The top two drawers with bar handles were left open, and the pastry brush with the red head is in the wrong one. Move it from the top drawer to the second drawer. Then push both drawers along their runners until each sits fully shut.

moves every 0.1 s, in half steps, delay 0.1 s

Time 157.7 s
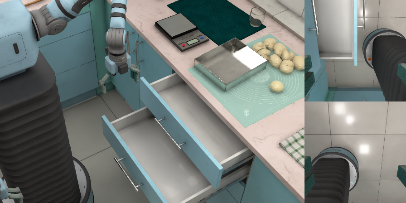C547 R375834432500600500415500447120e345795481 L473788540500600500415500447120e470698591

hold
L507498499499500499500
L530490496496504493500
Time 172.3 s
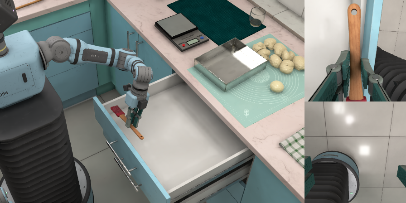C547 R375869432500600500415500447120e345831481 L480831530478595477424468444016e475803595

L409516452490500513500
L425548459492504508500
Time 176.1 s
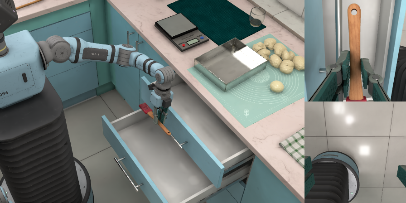C547 R375869433500600500415500447120e345831481 L509848547491599486418485445016e475802598

L467600476504502493500
L477608486504502490500
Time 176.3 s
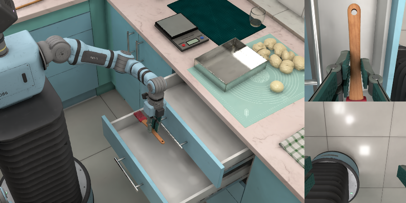C547 R375869432500600500415500447120e345831481 L504857542493599489417488445016e471810596

L483612492506502489500
L487612496506500489500
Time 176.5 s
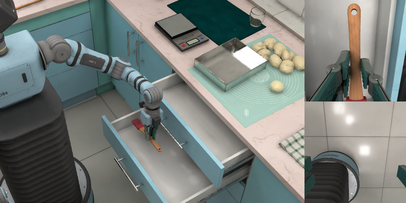C547 R375869432500600500415500447120e345831481 L501868541495599490416491446016e467817593

L493606499504500487500
L496596501
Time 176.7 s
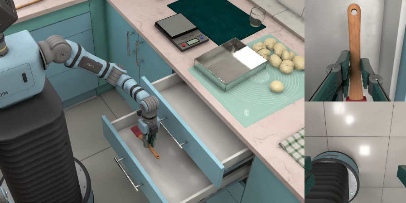C547 R375869432500600500415500447120e345831481 L500880540498600492416494446016e462824591

L497582503501500493500
L500558503
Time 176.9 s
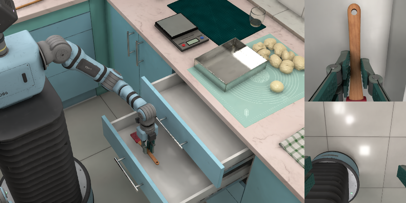C547 R375869432500600500415500447120e345831481 L499890540501600493416498446016e458828588

L500540503501500496523
L500520500
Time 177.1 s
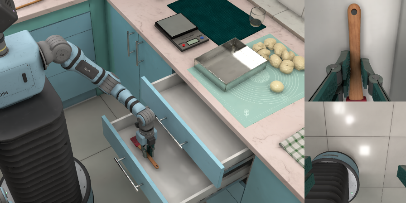C547 R375869432500600500415500447120e345831481 L499897540503600494416499446016e456831586

L500506500
hold
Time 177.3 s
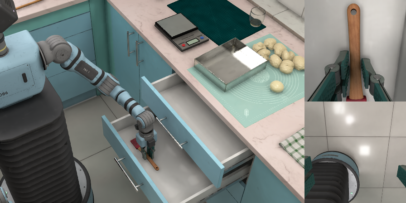C547 R375869432500600500415500447120e345831481 L499900540503600494416500446025e455832585

hold
hold
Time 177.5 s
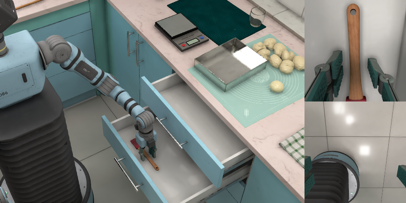C547 R375869432500600500415500447120e345831481 L499899540504600494416500446039e455832585

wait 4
L501500501
hold
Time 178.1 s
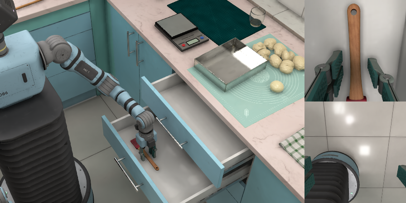C547 R375869432500600500415500447120e345831481 L499899540504600494416500446039e455832586

hold
hold
L500476500
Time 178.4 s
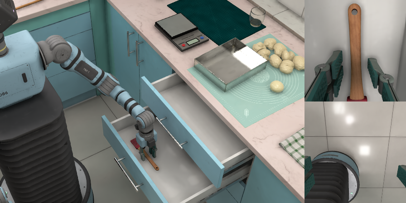C547 R375869432500600500415500447120e345831481 L499899541504600494416500446039e455832586

L503448500501500499460
L511418500503500494500
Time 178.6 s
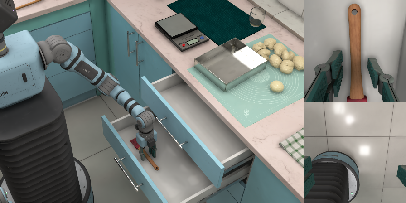C547 R375869432500600500415500447120e345831481 L500898541504600494416500446039e455831586

L521396501503502489500
L533388507504502484500
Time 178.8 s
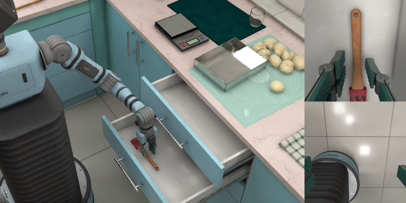C547 R375869432500600500415500447120e345831481 L500890540506600495416502446024e458829589

L542392511506502483500
L544404513506500483500
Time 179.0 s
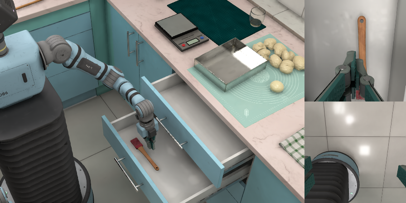C547 R375869432500600500415500447120e345831481 L503878541512599496416508447000e461825592

L537424511504500487500
L524454507503500492500
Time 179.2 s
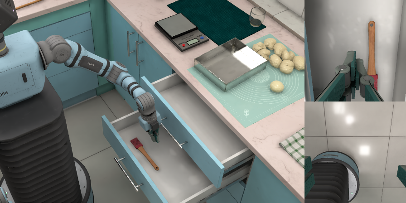C547 R375869432500600500415500447120e345831481 L508868542518598498416514447000e465820593

hold
hold
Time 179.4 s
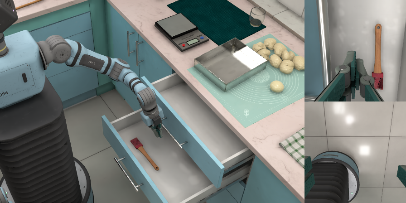C547 R375869432500600500415500447120e345831481 L511863543521598499417517447000e467817594

hold
L510500507
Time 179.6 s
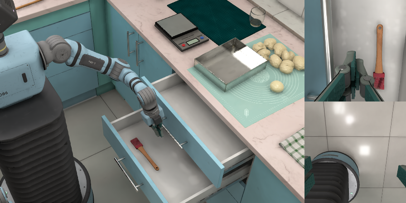C547 R375869432500600500415500447120e345831481 L511862543522598499417518447000e467817594

L525498517501500499500
L550498530501502496500
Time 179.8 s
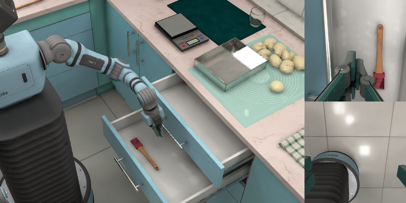C547 R375869432500600500415500447120e345831481 L512863544522598499417518447000e467817594

L569500541501500493500
L591500554501500490500
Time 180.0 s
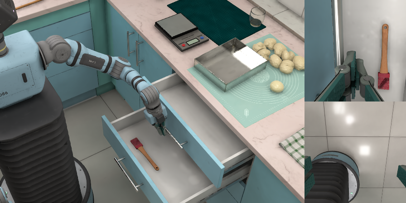C547 R375869432500600500415500447120e345831481 L515862546522598499417519448000e468815595

L598502558501500490500
L598502561503500489500
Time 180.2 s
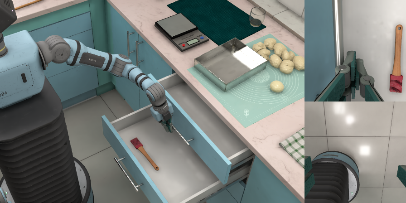C547 R374869432500600500415500447120e345831481 L524863551525597500417521448000e470812596

L595500558501500487500
L592500555500498486500
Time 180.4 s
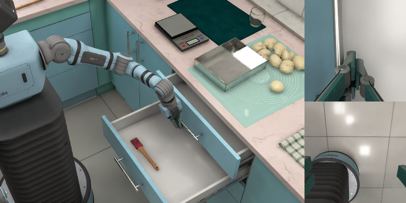C547 R375869432500600500415500447120e345831481 L534863557527596500418523448000e472810595

L588498554500498486500
L565500539500500489500
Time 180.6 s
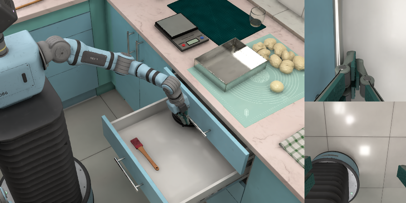C547 R375869432500600500415500447120e345831481 L543863563531595500419526448000e473808593

L542498525501500490500
L520498511
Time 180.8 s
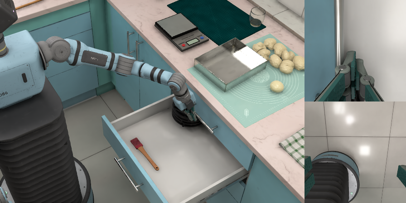C547 R375869432500600500415500447120e345831481 L550863567534594500420529447000e475806590

L506498503
hold
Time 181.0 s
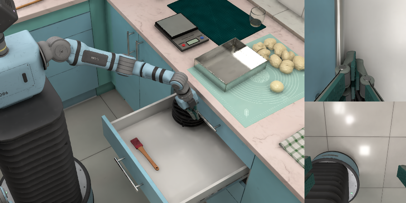C547 R375869432500600500415500447120e345831481 L552863569535594500420530447000e475806589

hold
L482500482500500500500
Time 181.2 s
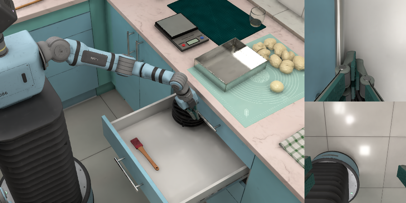C547 R375869432500600500415500447120e345831481 L552863569536593500421531448000e475806589

L458502458500500503500
L428506436499502507500
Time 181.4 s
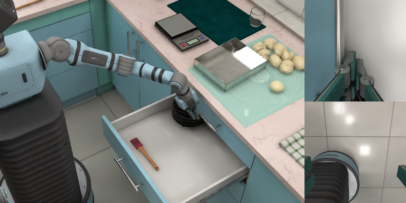C547 R375869432500600500415500447120e345831481 L551863568536593500421531447000e475807590

L414506428497504508500
L404506427497504508500
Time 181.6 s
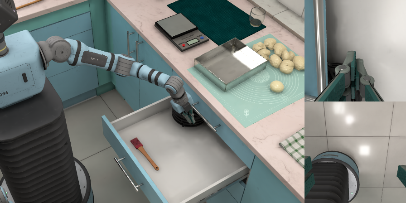C547 R375869433500600500415500447120e345831481 L545864561535594500420530448000e473809592

L401506427496504507500
L398506429494502508500
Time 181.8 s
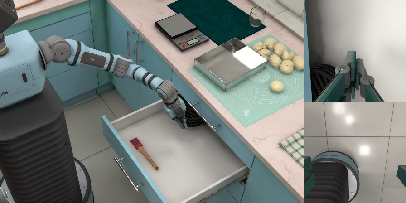C547 R375869432500600500415500447120e345831481 L535864554533594499419528449000e471812594

L398506432494502508500
L398504435493504507500
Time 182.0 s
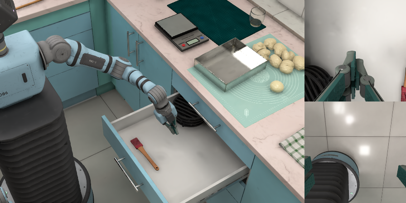C547 R375869432500600500415500447120e345831481 L525864546532595497418526449000e468816594

L395504435493504507500
L392502438493504507500
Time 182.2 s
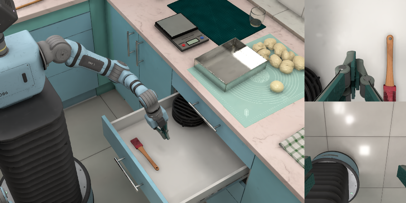C547 R375869432500600500415500447120e345831481 L515865540530595495417524449000e465820592

L394502439493504507500
L394504442490504507500
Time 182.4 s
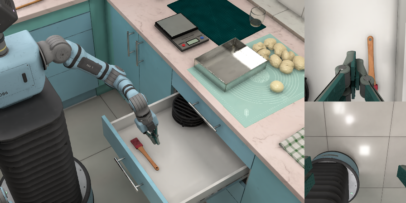C547 R375869432500600500415500447120e345831481 L504865533529595492416522450000e461825589

L390508444489502506500
L394520451490502507500
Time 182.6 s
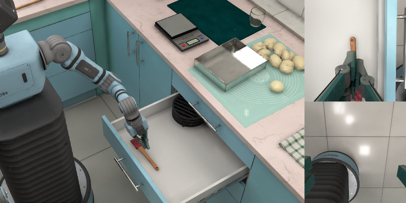C547 R375869432500600500415500447120e345831481 L494865527528595489415519450000e456831585

L397534456490502507500
L409560466490502507500
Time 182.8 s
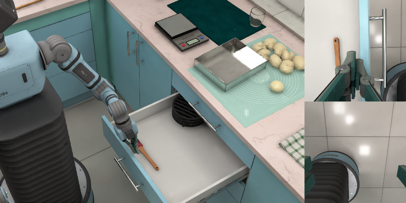C547 R375869432500600500415500447120e345831481 L483867522527595485415516450000e447837581

L428582479
L443602492496502504500
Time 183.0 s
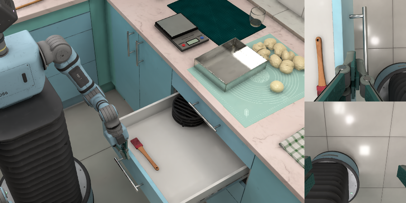C547 R375869432500600500415500447120e345831481 L474872518525595482414513450000e437843578

L458604500496502501500
L472588506
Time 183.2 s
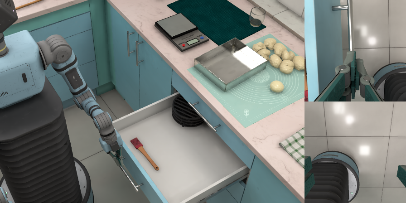C547 R375869432500600500415500447120e345831481 L468883517523595481414511450000e427846578

L482568507
L490540504
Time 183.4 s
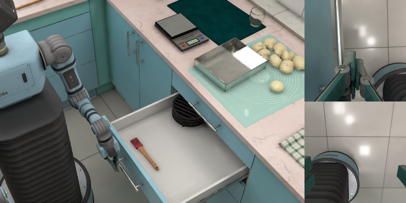C547 R375869432500600500415500447120e345831481 L465892517523595480414511450000e421847580

hold
hold
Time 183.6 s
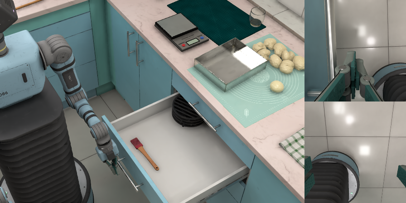C547 R375869432500600500415500447120e345831481 L463897517523595480414511450000e419847580

hold
L510500507500500497500
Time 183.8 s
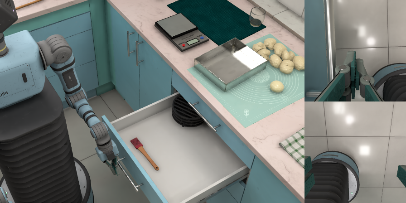C547 R375869432500600500415500447120e345831481 L463897517523595480414510450000e419847581

L524502516
L548502528503498494500
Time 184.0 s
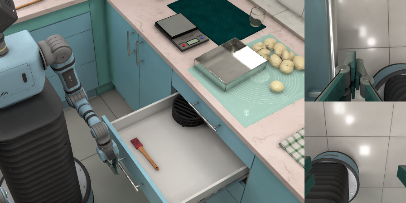C547 R375869432500600500415500447120e345831481 L464897518524595480414511451000e420847581

L569502541504498490500
L593502556507498487500
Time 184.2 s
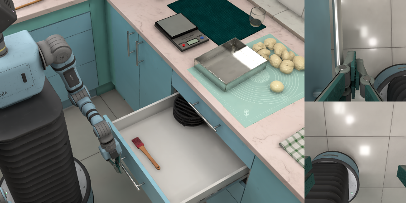C547 R374869432500600500415500447120e345831481 L469898521526595481415513450000e423846583

L601504561507500487500
L602502562508500486500
